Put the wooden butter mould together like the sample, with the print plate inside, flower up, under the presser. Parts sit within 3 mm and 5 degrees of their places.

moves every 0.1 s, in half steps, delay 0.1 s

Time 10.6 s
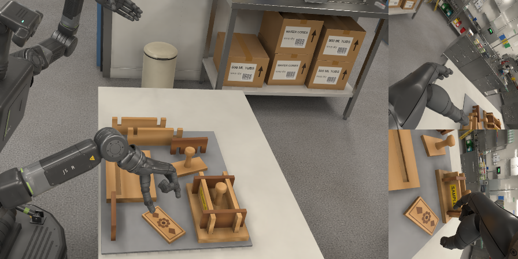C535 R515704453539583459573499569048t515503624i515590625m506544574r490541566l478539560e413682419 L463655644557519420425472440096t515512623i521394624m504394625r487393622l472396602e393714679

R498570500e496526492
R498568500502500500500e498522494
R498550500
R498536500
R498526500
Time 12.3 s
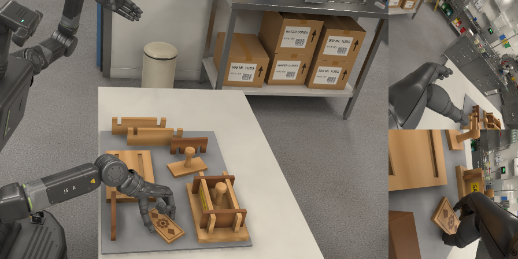C535 R515723454539583460572499569036t514511624i515580625m506544573r490540565l479539559e412688417 L463655644557519420425472440096t515512623i521394624m504394625r487393622l472396602e393714679

R490454512500504500500m500500497r500500497l501500497
R476448536500514500500m500500497
R461458564500522500500m500500497r500500497l500500498
R451474582500530500500m500500497r500500497l500500498e526466522
R445488590500534500500e534466530
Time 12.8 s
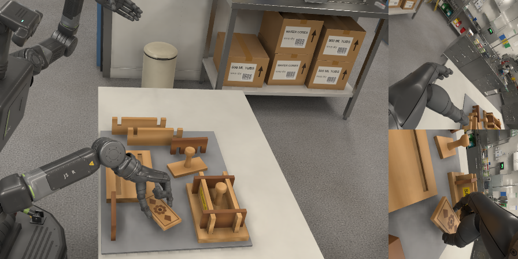C535 R510714460535583457578499563035t514512624i515580625m506544568r490540561l479539555e414684419 L463655644557519420425472440096t515512623i521394624m504394625r487393622l472396602e393714679

R443492593500534500500m500500497r500501497l500501498e542462540
R443492593500534500500e550458552
R443492593500534500500
R443494591500534500500m500501498r499501499l500501499
R445496588500534500500
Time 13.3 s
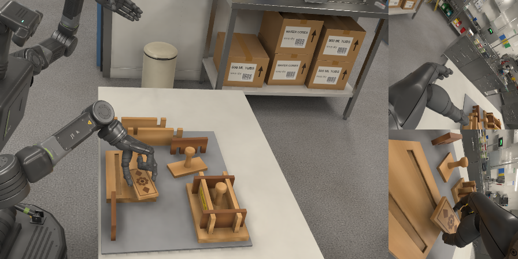C535 R496712483522583449593499538035t515512624i515580625m506544564r490541557l479540552e425674430 L463655644557519420425472440096t515512623i521394624m504394625r487393622l472396602e393714679

R455506570500528500500
R470520542500518500500r500502499l500501500
R486524516
hold
R498502498
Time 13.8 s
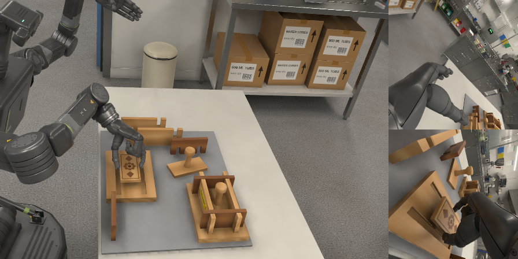C535 R486715498511583445598499519035t515512624i515580625m506545563r490543556l478542551e435670443 L463655644557519420425472440096t515512623i521394624m504394625r487393622l472396602e393714679

hold
hold
R500506500
R502512500502500500500
R502514500e502502500
